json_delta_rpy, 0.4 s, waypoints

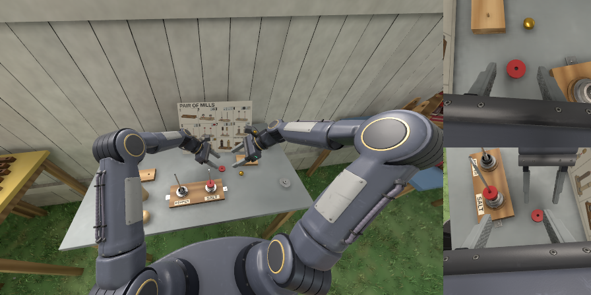R 460 -137 172, 10 70 -71, 99 -15 0, 76. L 531 -63 67, -19 -68 -71, -97 26 0, 61. Base. Camera 52 -13 697, 67 -11 -73, -15 -99 0

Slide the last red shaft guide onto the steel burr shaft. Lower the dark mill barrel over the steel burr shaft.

{"right": {"position": {"x": 77.6, "y": -125.1, "z": -0.5}, "rotation": {"roll": 0.2, "pitch": -0.1, "yaw": -9.2}}, "left": {"position": {"x": 0.3, "y": 0.0, "z": -0.1}}, "base": {"forward": 0.2, "left": 0.1, "turn_left": 0.0}}
